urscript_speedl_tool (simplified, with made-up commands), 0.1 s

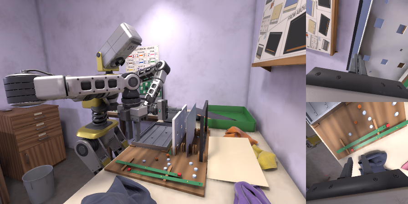R -82 239 527, 0 100 0, 79 0 -61, 26. L 136 214 791, 93 0 -38, 0 100 0, 1. Base. Camera 401, -1 20 98, 100 4 0

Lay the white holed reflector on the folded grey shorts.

right: speedl(in_tool([0.000, 0.000, 0.000, 0.00, 0.00, 0.00]), a=5)
right: rq_move(194)
left: speedl(in_tool([0.000, -0.020, -0.001, 0.00, 0.00, 0.00]), a=5)
left: rq_move(255)
set_base([0.000, 0.000, 0.00])
